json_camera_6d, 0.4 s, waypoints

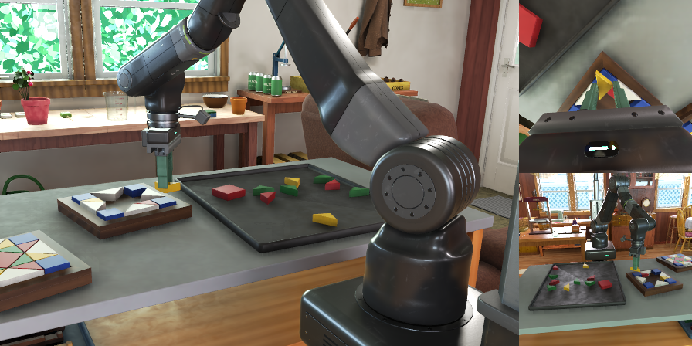R -206 17 1178, -2 97 26, -8 26 -96, 28. Base. Camera 1278, 2 -96 -26
{"arm": {"position": [-0.206, 0.017, 1.178], "rotation": [0.997, 0.037, -0.073, -0.080, 0.257, -0.963], "gripper": 0.028}, "base": [0.000, 0.000, 0.000]}

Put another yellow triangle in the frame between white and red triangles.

{"arm": {"position": [-0.248, 0.024, 1.198], "rotation": [0.997, 0.041, -0.063, -0.071, 0.259, -0.963], "gripper": 0.023}, "base": [0.000, 0.000, 0.000]}
